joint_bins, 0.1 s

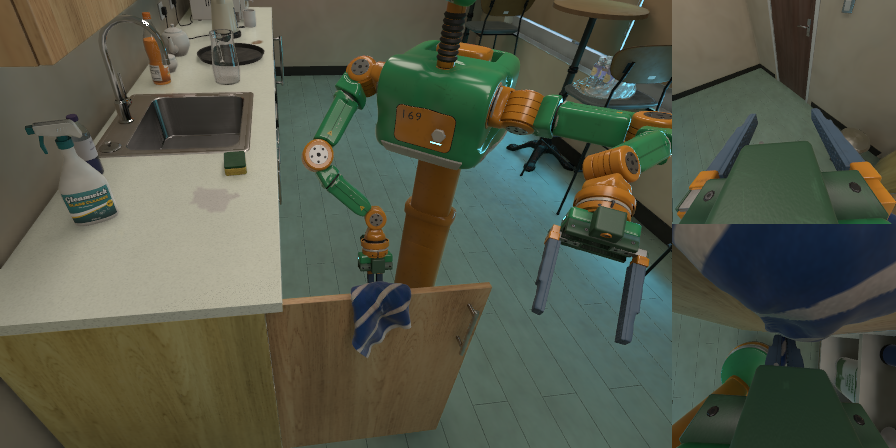R joints 51 13 -122 87 13 -49 82, 297 6 768, 34 25 -90, 61 -79 1, 7. L joints 131 78 -125 104 -124 39 -131, 528 350 1195, 90 7 -42, 8 -100 2, 80. Torso joints 890. Camera 941 246 1572, -68 -38 -63, -51 86 3

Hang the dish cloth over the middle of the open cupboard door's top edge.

128 127 128 125 129 130 127 13 128 128 128 128 128 128 128 255 128
